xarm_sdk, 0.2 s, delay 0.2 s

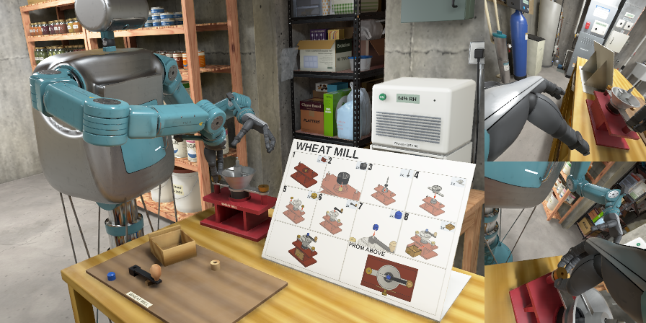R 374 -4 134, 0 0 -100, -32 95 0, 19, tips 13 30 124, 24 64 125, 7 64 125. L 388 215 167, 4 -82 -57, -99 -12 9, 96, tips 15 12 123, 21 -106 124, 4 -106 125. Base. Camera 1002 -1079 550, -43 85 -29, 90 43 -7
right.set_servo_cartesian([374.1, -4.1, 134.0, -179.9, -0.1, -161.6])
right.set_gripper_position(168)
right.move_thumb(13.0, 29.9, 124.0)
right.move_index(24.4, 63.8, 124.8)
right.move_middle(6.8, 63.9, 125.2)
left.set_servo_cartesian([388.2, 215.0, 167.1, 170.7, -54.9, -75.7])
left.set_gripper_position(850)
left.move_thumb(15.1, 11.9, 123.1)
left.move_index(21.2, -105.6, 124.3)
left.move_middle(4.1, -106.2, 125.3)
base.move(0.0, 0.0, 0.0)

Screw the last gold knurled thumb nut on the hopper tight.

right.set_servo_cartesian([373.1, -4.0, 134.0, -179.9, -0.1, -167.6])
right.set_gripper_position(31)
right.move_thumb(20.5, 60.1, 111.8)
right.move_index(21.8, 49.9, 120.1)
right.move_middle(5.8, 48.8, 118.8)
left.set_servo_cartesian([388.0, 215.3, 166.9, 170.6, -54.9, -75.6])
